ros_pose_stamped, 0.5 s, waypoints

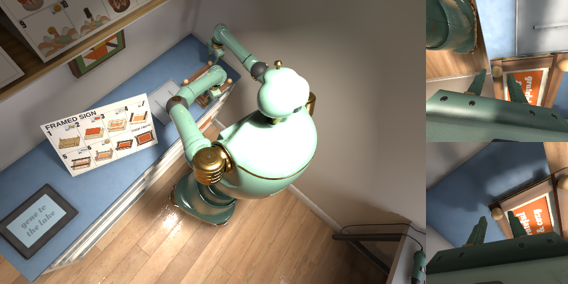R 613 -290 865, -1 -1 -100, -100 3 1, 46. L 413 -112 863, 0 0 -100, 99 -13 0, 46. Base. Camera -12 515 1986, 16 -40 -90, -58 -78 24
right_pose: {position: {x: 0.6127, y: -0.2898, z: 0.8652}, orientation: {x: 0.696, y: -0.718, z: 0.001, w: 0.006}}
right_gripper: {position: 0.0461}
left_pose: {position: {x: 0.4134, y: -0.1119, z: 0.8630}, orientation: {x: 0.751, y: 0.661, z: 0.000, w: 0.002}}
left_gripper: {position: 0.0461}
base: {forward: 0.0000, left: 0.0000, turn_left: 0.000}

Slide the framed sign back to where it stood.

right_pose: {position: {x: 0.5785, y: -0.2746, z: 0.8685}, orientation: {x: 0.899, y: -0.438, z: -0.001, w: 0.004}}
right_gripper: {position: 0.0491}
left_pose: {position: {x: 0.4132, y: -0.0905, z: 0.8778}, orientation: {x: 0.470, y: 0.883, z: -0.002, w: -0.001}}
left_gripper: {position: 0.0524}
